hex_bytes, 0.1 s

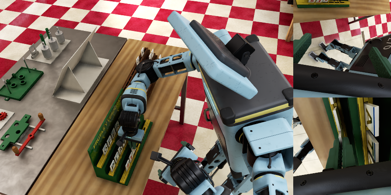R -116 1162 771, 0 100 0, -95 0 32, 4. L 49 839 504, -14 71 69, 65 -46 60, 110. Base. Camera 1253, -3 73 68, 100 4 0

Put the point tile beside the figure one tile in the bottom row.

7DF7FE806800800800FFF800800800800800800000800800800
